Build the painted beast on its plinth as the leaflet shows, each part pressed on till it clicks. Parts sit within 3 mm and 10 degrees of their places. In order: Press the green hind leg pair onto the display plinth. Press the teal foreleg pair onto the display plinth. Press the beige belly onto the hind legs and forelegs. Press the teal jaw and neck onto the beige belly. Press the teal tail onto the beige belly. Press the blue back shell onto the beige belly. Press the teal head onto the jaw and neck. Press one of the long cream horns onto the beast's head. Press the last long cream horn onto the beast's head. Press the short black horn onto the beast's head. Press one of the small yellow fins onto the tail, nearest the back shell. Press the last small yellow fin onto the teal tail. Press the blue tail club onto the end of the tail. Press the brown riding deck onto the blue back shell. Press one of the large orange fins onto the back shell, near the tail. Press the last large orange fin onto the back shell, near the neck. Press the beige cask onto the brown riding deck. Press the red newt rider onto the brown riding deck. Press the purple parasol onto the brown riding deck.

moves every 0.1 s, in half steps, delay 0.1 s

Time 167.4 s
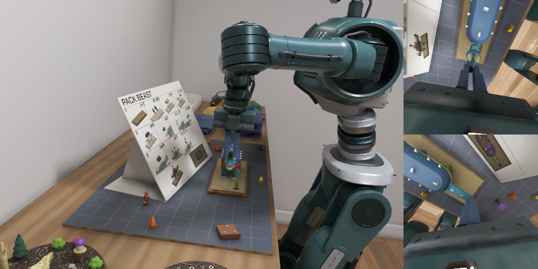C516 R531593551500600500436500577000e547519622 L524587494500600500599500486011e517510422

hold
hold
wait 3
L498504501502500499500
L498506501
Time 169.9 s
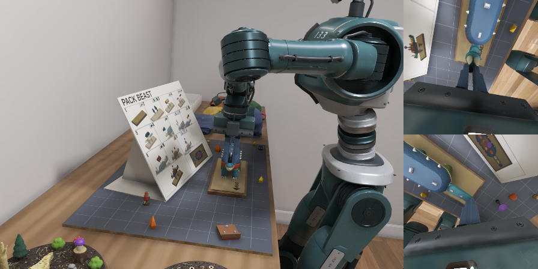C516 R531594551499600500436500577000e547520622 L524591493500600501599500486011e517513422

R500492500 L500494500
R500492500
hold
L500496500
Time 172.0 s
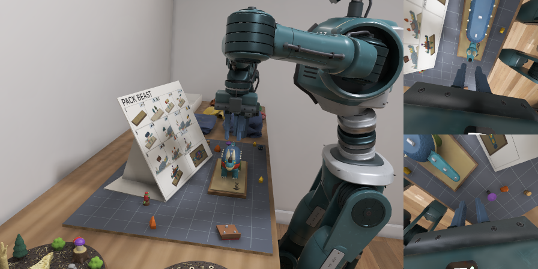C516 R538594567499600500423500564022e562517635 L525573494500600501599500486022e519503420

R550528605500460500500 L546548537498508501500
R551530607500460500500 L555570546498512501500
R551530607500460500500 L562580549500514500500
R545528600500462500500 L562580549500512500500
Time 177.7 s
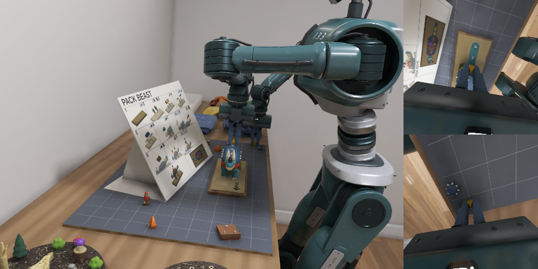C516 R560615612500600500402500519011e610517647 L530591538500600501599500486011e510519468

L499508498
L500510500499500498500
L500508500
L500508500
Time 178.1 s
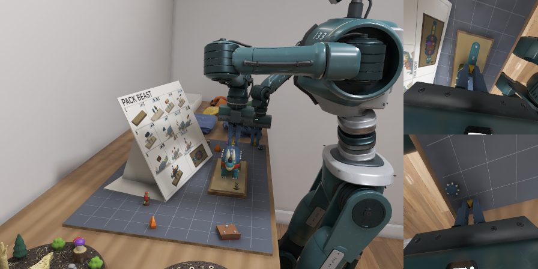C516 R560615612500600500402500519011e610517647 L530593538501600501599499486011e510520467

L500508500
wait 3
L499510498
L499516498
L499524498
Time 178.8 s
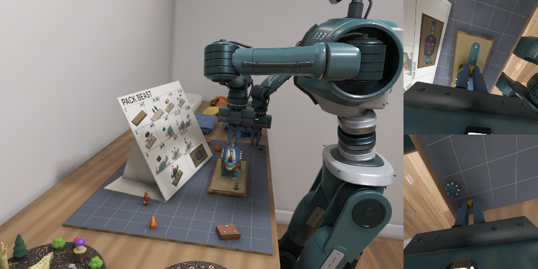C516 R560615612500600500402500519011e610517647 L530594538501600501599500486011e510520468

L501528497
hold
L501526497
L501516497
L501504497
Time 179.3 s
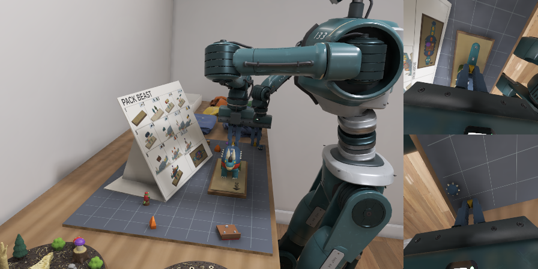C516 R560615612500600500402500519011e610517647 L530594538500600501599500486011e510520468

L501496497
L500492500
L500492500
hold
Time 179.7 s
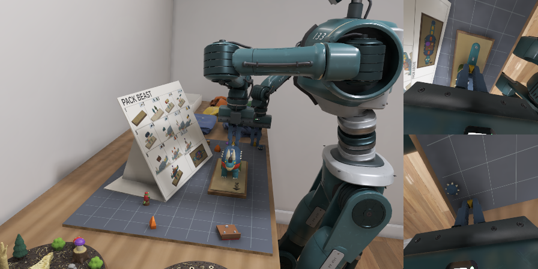C516 R560615612500600500402500519011e610517647 L530594538501600500599499486011e510520467

R500500500
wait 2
L500502500
L500504500500500500510
L500504500500500500506
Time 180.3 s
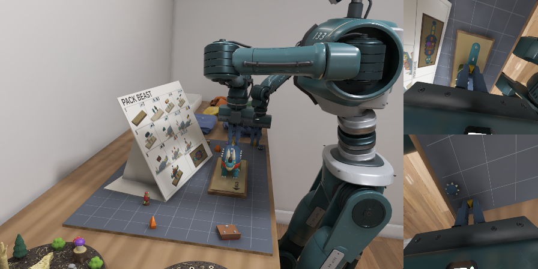C516 R560615612500600500402500519011e610517647 L530593538501600501599499486011e510520467

hold
hold
R500498500 L499498498
R499488498 L500486500
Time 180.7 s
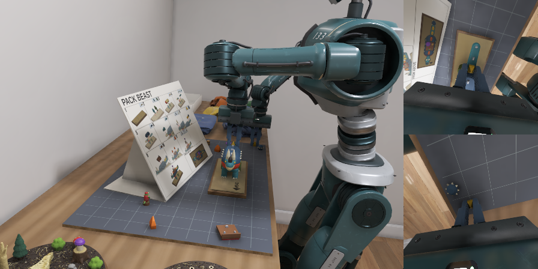C516 R560615612500600500402500519011e610517647 L530594538501600501599499486017e510520467

R497478495 L500468500
R492478480 L501448497500498500500
R484478461500498500500 L498436492500492500518
R470474434 L487452475500476500500
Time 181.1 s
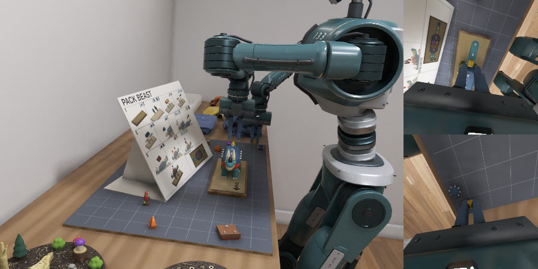C516 R558611609500600500402500519011e611517647 L530585538500600501599500488017e510517466

R462470414500496500500 L478478457500458500500
R456468403 L467502436500436500500
R455468400500498500500e377506481 L459516422500420500500
R454466398500498500500e371502468 L456522415499414498500
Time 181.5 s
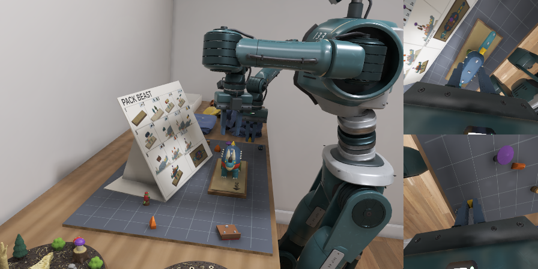C516 R550605590500600500402500517011e593519646 L524581527500600501597500526035e509513456

R454466398500496500500e373502456 L456524412499410498500
R455466397e378500444 L456524412500410500500
R455466397500498500500 L459522413500412500500
R455468400500496500500 L465522412500412500500
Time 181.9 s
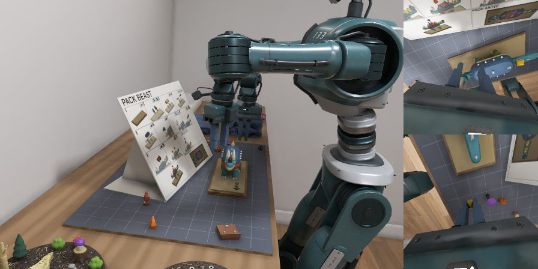C516 R539597566500600500401500516011e565519637 L515586507500600501559499581035e512515436

R455470404 L475522409498410501500e534506417
R464474422498498501500 L492522407498410501500e540504421
R475482443498498501500 L506522407500412500500e548506419
R485498467 L514522405500412500500
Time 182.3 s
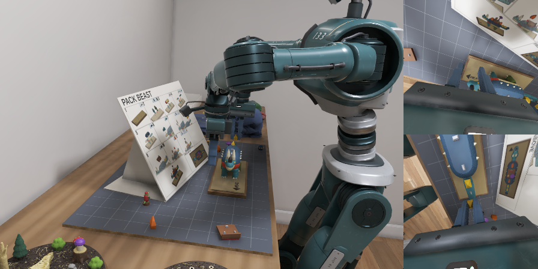C516 R531591547500600500401500514011e545519621 L511591487499600500494500600035e520517417

R494512488 L515522404499410498500
R499510498 L518522405499410498500
R500506500 L518524405500412500500
L518524405498412501500e579500436
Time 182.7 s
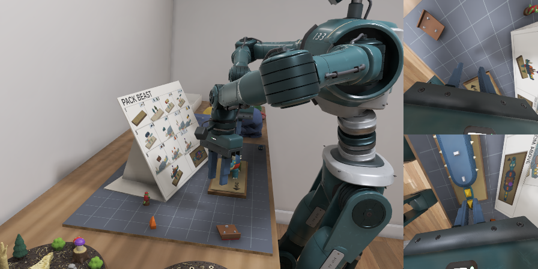C516 R530592544500600499401500513011e542520617 L515596466500600500432500573035e534519399

L517522403497412499500e580494445
L518522405500412500500e583494452
L518522409500416500500e580490458
L515516425500430500500
